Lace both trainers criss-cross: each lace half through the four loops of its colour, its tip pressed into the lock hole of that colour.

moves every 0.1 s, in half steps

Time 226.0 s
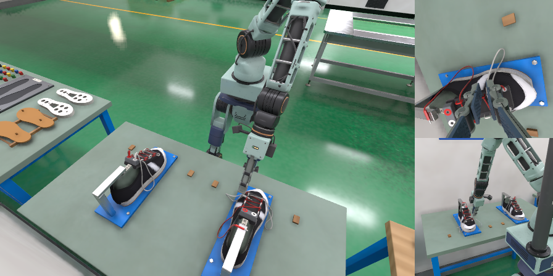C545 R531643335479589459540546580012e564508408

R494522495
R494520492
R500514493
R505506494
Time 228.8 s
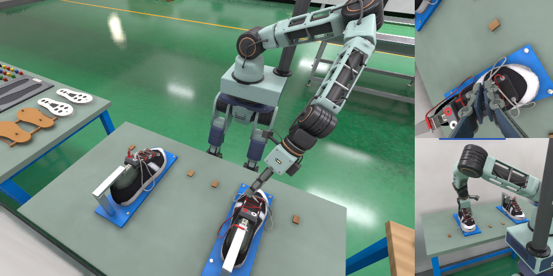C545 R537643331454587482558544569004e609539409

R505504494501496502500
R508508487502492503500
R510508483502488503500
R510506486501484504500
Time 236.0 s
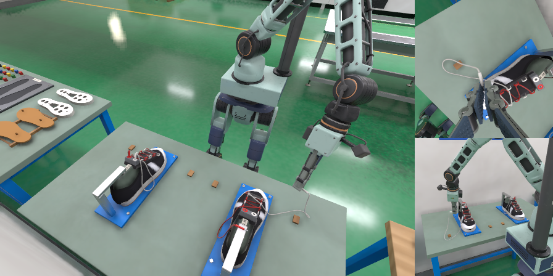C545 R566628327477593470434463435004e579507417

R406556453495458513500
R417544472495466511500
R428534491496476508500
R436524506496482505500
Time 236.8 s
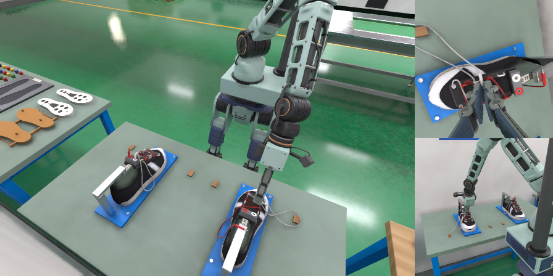C545 R540641324479589460460455420004e566510406

hold
hold
hold
hold
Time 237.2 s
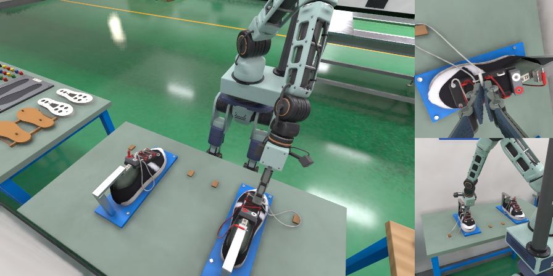C545 R540641324479589460460455420004e566510406

hold
hold
hold
hold
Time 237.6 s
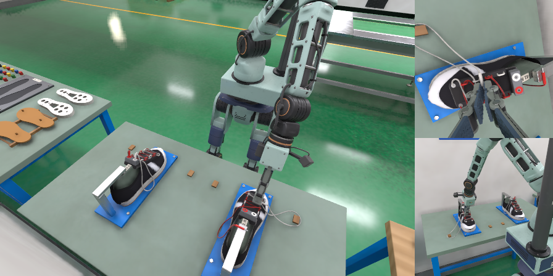C545 R540641324479589460460455420004e566510406

hold
R495508496
R490516492
R492518491
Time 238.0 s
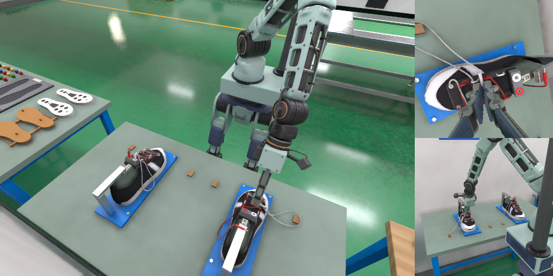C545 R539643323479589460460455420004e565511405

R495514496
hold
R500502500500500500510
R499502498500500500506
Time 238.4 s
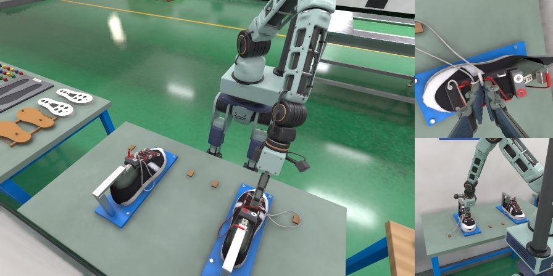C545 R539644323479589460460455420010e565513403

hold
R499502498
R500500500
R501492504
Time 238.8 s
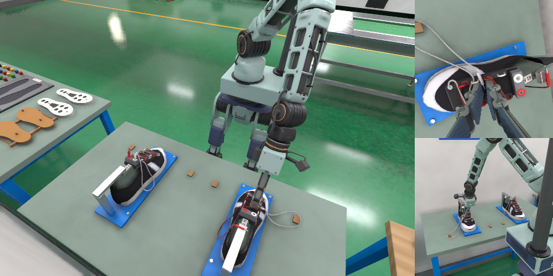C545 R539644323479589460460455420012e565512403

R503482508
R508476509
R513478505
R525488495
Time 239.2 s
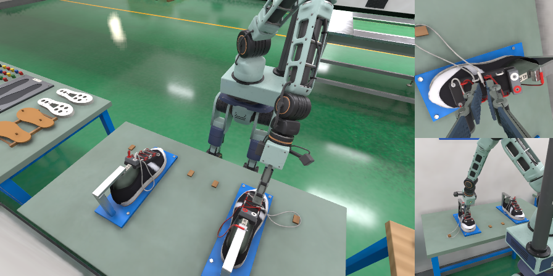C545 R541639324479589460460455420012e565509407

R536498485
R538504481
R530508484
R516504489
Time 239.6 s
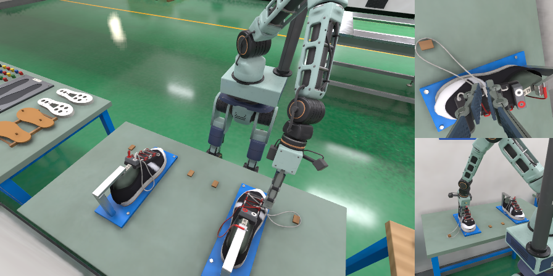C545 R548640321479589460460455420012e570512406

hold
hold
hold
R498508497500500500503
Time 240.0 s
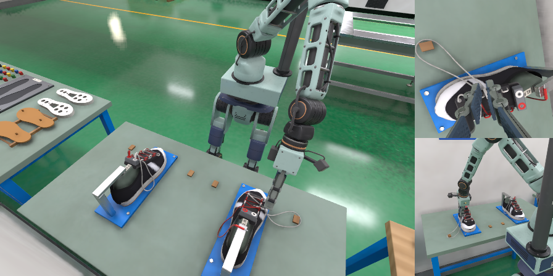C545 R548640320479589460460455420012e570512406

R497516492
R498520490
R496520491
R495514496
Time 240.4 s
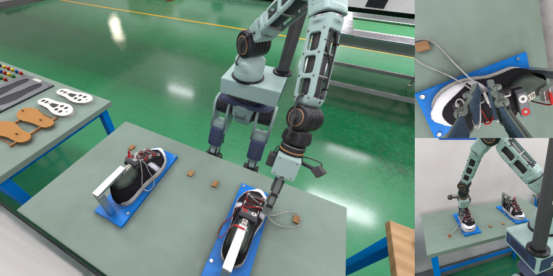C545 R547644319479589460460455420015e570515403

R493506500
hold
hold
hold
R497500502500500500485
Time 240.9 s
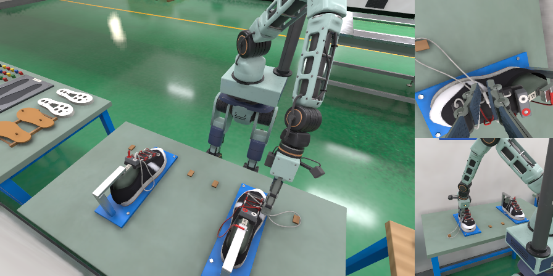C545 R547645319479589460460455420015e570515402

hold
hold
hold
hold
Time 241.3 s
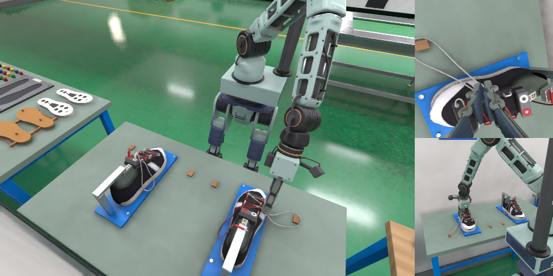C545 R547645319480589460460455420005e570515402

hold
R498492504
R501478509500500500500
R500472514499492496500
R493478515496480488500
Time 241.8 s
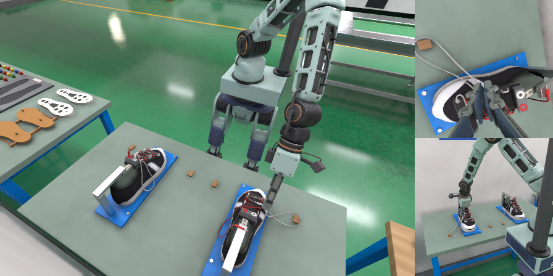C545 R547641321481589459461455419005e567512405

R485490510496474483500
R485496506496472483500
R487498502496474483500
R487498502496476483500
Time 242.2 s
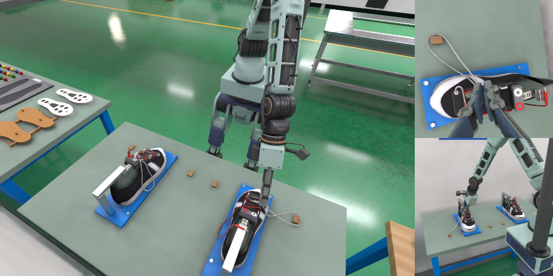C545 R543640323500589455473456414005e542508407

R487496502494476485500
R491496501496484491500
R497498499
hold
